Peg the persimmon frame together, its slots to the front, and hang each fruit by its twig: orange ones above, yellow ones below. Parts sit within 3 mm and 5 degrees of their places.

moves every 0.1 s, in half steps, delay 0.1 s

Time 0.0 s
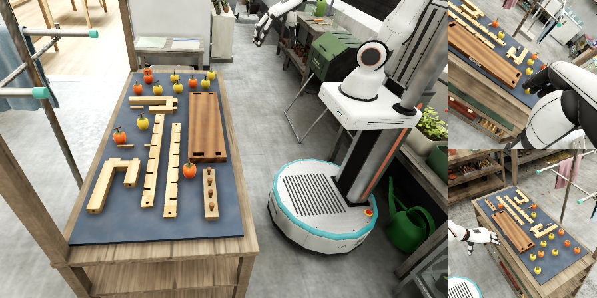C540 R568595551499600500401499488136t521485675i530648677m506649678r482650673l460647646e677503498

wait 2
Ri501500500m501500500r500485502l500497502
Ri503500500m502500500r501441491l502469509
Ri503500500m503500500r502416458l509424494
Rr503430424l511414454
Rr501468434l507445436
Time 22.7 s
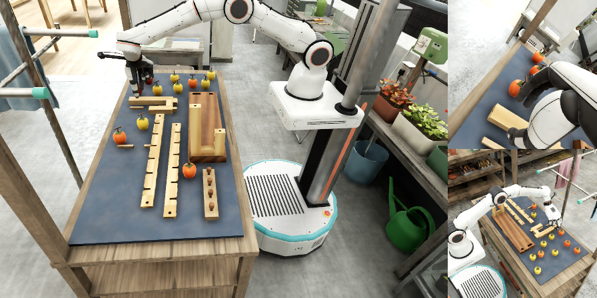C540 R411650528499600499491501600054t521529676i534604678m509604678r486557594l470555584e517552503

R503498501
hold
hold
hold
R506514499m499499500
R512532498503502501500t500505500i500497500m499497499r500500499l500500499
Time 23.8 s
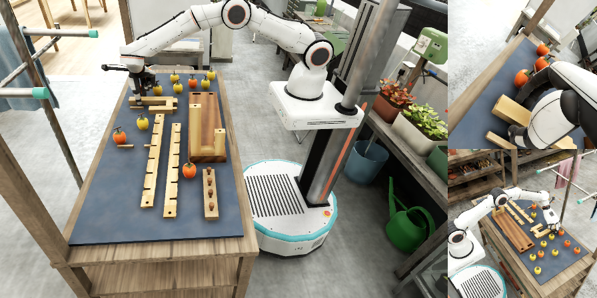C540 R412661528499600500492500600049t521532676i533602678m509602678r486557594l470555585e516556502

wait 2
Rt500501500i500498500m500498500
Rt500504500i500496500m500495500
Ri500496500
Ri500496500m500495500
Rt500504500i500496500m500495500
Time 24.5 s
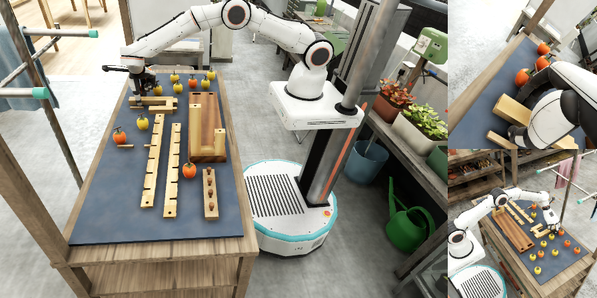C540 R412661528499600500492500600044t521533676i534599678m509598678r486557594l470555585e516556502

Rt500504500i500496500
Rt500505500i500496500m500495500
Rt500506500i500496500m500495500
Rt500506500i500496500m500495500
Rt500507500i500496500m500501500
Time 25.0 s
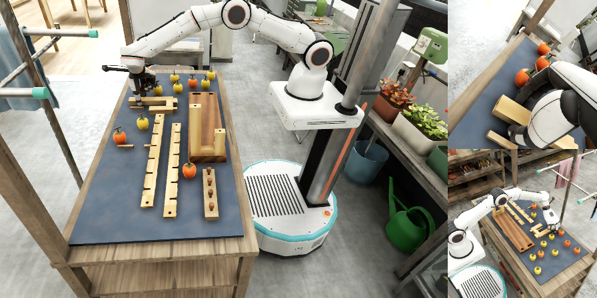C540 R412661528499600500491500600036t521534677i534592678m509591678r486557594l470555585e516556502

Rt500503499i500496500
Ri500496500
Rt500510498i500498499m500496499r500500499l500500499
Rt501522495i499494498m500490497r500500496l500501497
Rt503533491i498489496m499486495l501500496
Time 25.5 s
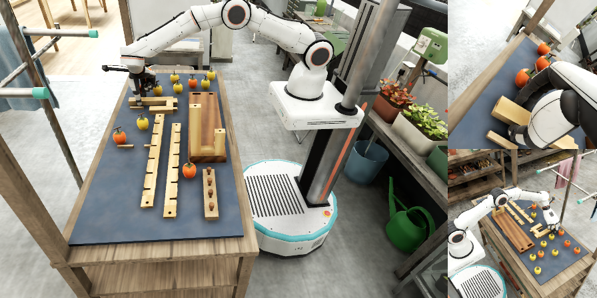C540 R412661528499600500492500600033t521536677i534589678m509591678r486557594l470555584e516556502

Rt503533490i498486496m499486495r500500496l501501496
Rr500500496l501501496
Rr500500496
R501498502r500501496l500501497
R501480502r500501496l500501497
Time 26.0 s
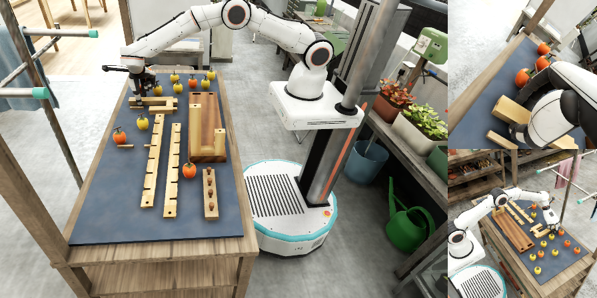C540 R412661528499600500491500600030t521538677i534589678m509590678r486557587l470557578e516556502

R504458502500498500500
R512442505494494506500i497486495m499486494r500501496l500501497
R523440508489490509500
R533444514485486513500r499501497l500501497
R538450515479482516500
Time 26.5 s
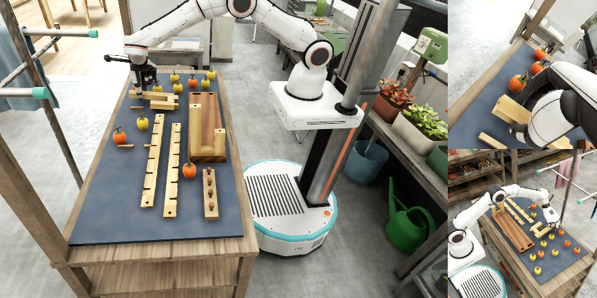C540 R415650529494600494486505599030t521538677i533589678m508590678r486558582l469559574e525539506

R543452515478480517500t503531491r499502498
R546452516476480518500
R546454516476480518500
R544456517476480518500
R541460516478480517500
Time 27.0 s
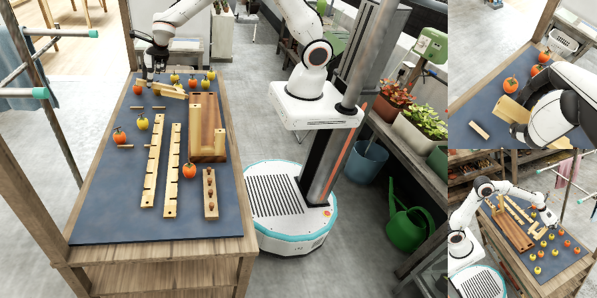C540 R426637532480594472465520591030t521539677i533589678m508590678r485560580l469559572e545518514

R539464517479482516500
R531470515482484513500
R526476513485486511500
R524480510487488510500
R521482509487490510500
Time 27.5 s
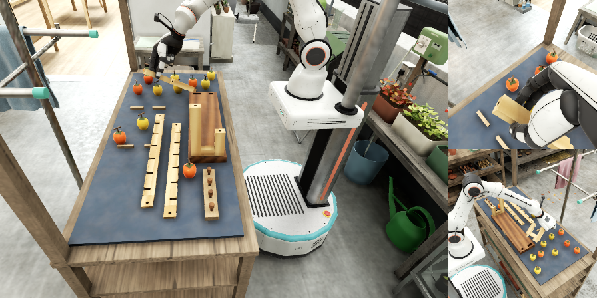C540 R434629534473584453448528581030t521539677i533589678m508590678r485560580l469559572e557511519

R521482509489490509500
R521484509488490507500
R521482509487490510500
R524484510487488510500
R528482509485486511500
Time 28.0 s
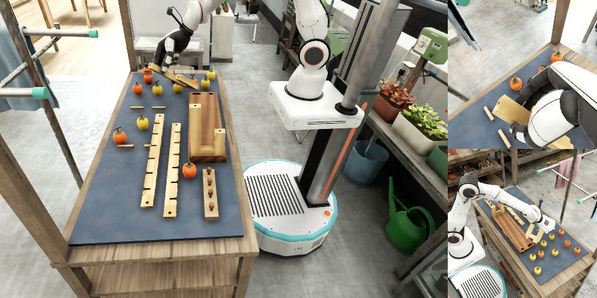C540 R439625536471576442438531572030t520539677i533589678m508590678r485560580l469559572e561509523

R531478510482484513500m500485493r500501499
R535476513479480516500
R537476513477478520500
R538476515475478521500
R540478514474478519500
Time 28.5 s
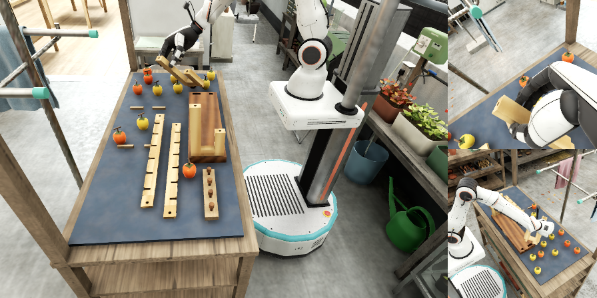C540 R448618538472560425422531554030t520539677i533589677m509590678r486561579l469559572e564510530

R539480512476478518500
R539482512476478518500
R537484513474478519500
R537486513474478519500
R538488511474476519500
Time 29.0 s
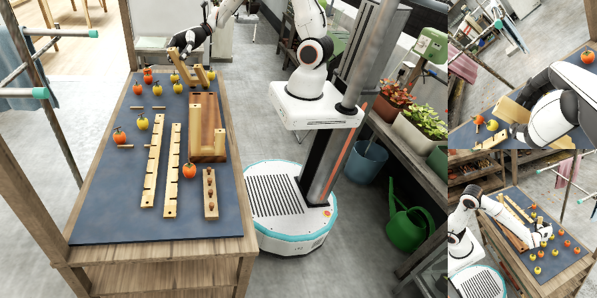C540 R458612542479537410408524531030t520539677i533589677m509590678r486561579l469559572e560516542

R540488510474476519500
R538490511476476518500
R537492509476476518500
R536494507475476517500
R536496507475478517500
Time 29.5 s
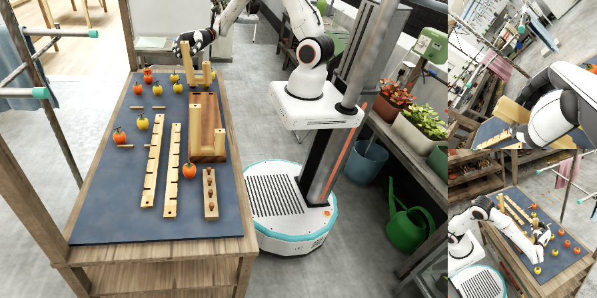C540 R469608545494515401401510508030t520539677i533589677m509590678r486561579l469559572e554527555

R531504506478480515500
R523514503484484512500
R514526501490488506500
R509532500
R505522497
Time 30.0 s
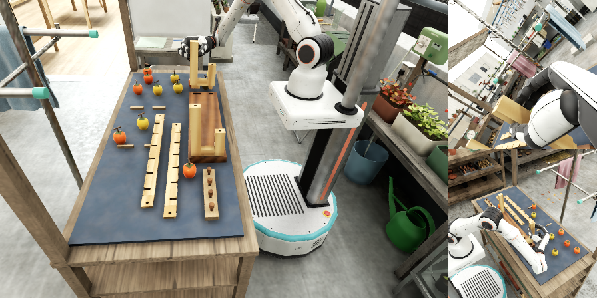C540 R475610547506501400400499494029t520539677i533589677m509590678r486561579l469559572e549538563

hold
R502498496500500500500
hold
hold
R499502498501500497500
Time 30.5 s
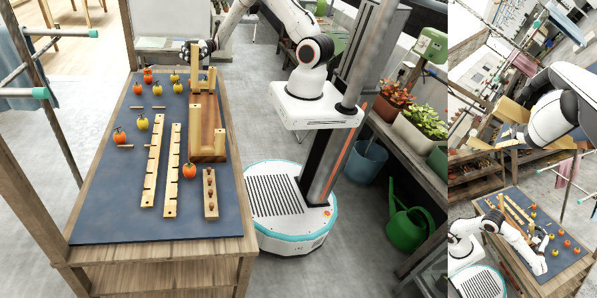C540 R475612546506500400400499494029t520539677i533589677m509590677r486561579l469559572e549539563

R496506498503500494500
R498510497t505530491m499484493
R501510497
R502510496
R502506499
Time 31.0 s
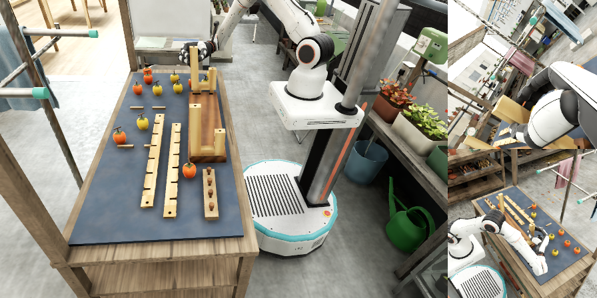C540 R475615546507501400400502493030t521538677i533589677m508590677r486561579l469559572e548540564

R502506499
R502508499
R502512496
R502516496
R505524497
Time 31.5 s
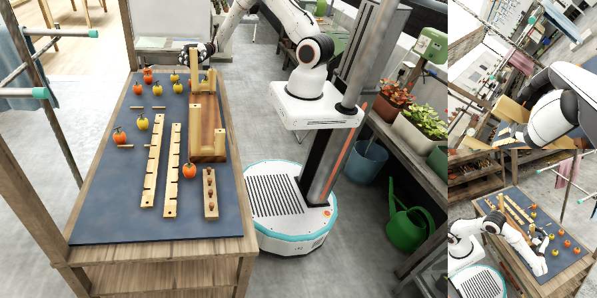C540 R474617546506501400400502494030t525538677i533590678m509590677r486561579l469559572e547542564

R505530497t499530491m499485494
R504524495
R504514495t495530491
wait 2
R504510495
R502510496500500500500t495529491
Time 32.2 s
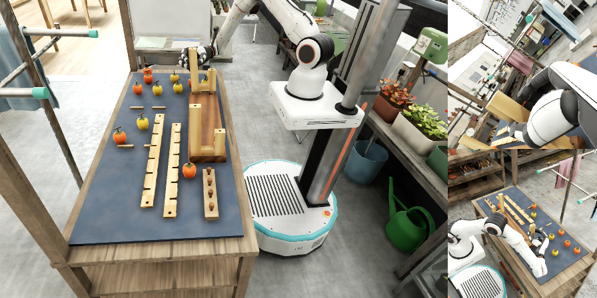C540 R474620546506501400400502494029t526539677i533590678m508590677r486561579l469559572e546544565

R502510496
hold
Rt494529491
hold
R505506497
R505496497
R505482497
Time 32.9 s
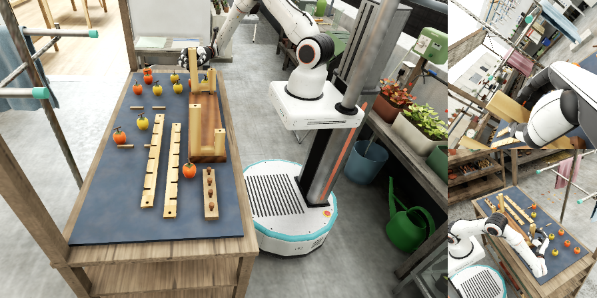C540 R474620546506500400400501494029t523539677i533590678m508590677r486561579l469559572e546544565

R502474496
R501472497
R502482499
hold
hold
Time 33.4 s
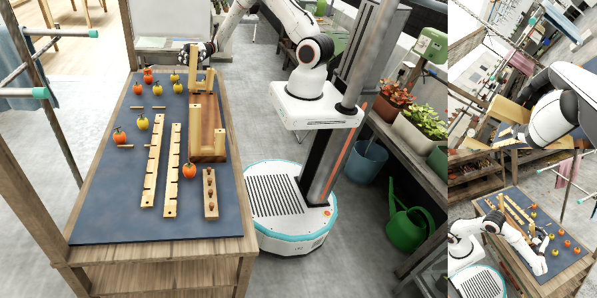C540 R474616546506501400400502494029t517539677i533588677m508591678r486561579l469559572e548541564

Rt504529491i499487496
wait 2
R502498496
R502498495
hold
Rt505530491m500483492
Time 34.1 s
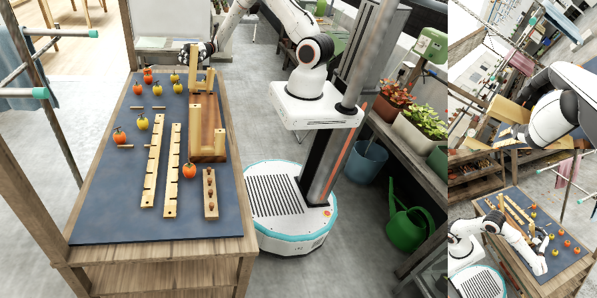C540 R474616546506500400400502494030t517538677i533588677m508591678r486561579l469559572e548541564

hold
hold
hold
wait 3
Rt505530491m499484493
hold
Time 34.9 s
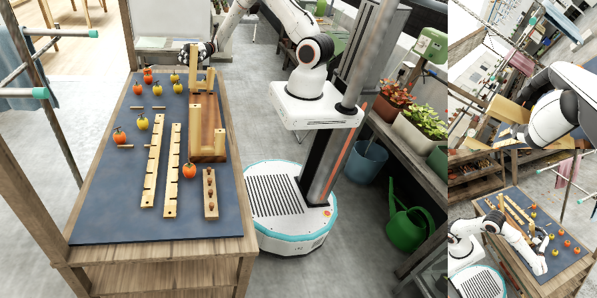C540 R474616546506500400400502494030t519538677i533588677m509590677r486561579l469559572e548541564

hold
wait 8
Rt505531491
hold
hold
R503500501501498497500
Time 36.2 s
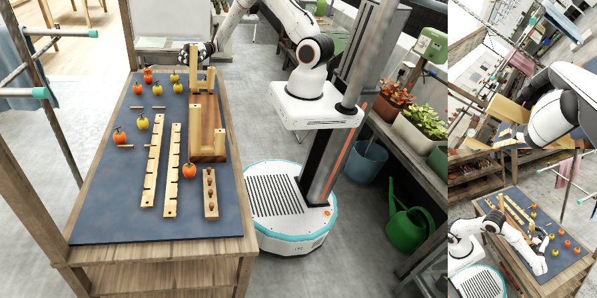C540 R474616546506500400400502494030t521538677i534588677m509590677r486561579l469559572e548541564

R504500500499498494500
R504504500499500494500
R504508500500500496500
R503506501
hold
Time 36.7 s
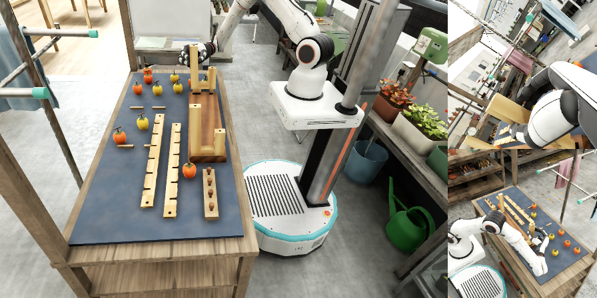C540 R475617546507500400400506493030t521538677i534588677m509590677r486561579l469559572e547542564

hold
hold
R501500497
R501502497498500501500
R501502497
R503502498
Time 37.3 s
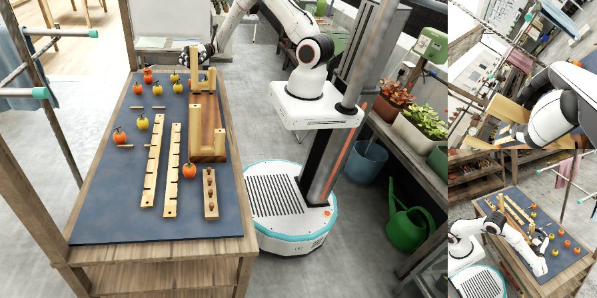C540 R474618546507499400400505493030t521538677i534588677m509590677r486561579l469559572e547543565

R503504498
R502506499
R501506497
R501508497
R503512498
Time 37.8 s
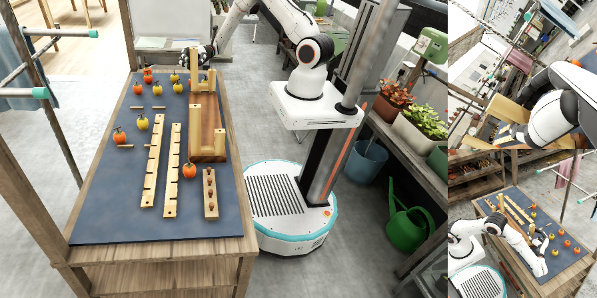C540 R474620546507499400400505493030t521538677i534588677m509590677r486561579l469559572e546544565

R503516498
R502518499
R501518497
R502512496
hold
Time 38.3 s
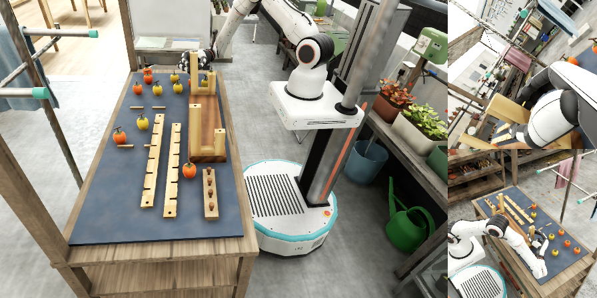C540 R474625546507498400400505493030t521538677i534588677m509590677r486561579l469559572e545547567

hold
Rt502516496i499493498m499492497
Rt499500500i499500500m500499500
Rt500499500i500501500m500501500
Rt500499500i500502500m500502500
R502500499t500499500i500502500m500502500
R502498499501500502500t500498500i500503500m500502500
Rt500493499i500509500m500508500r500500504l501498505
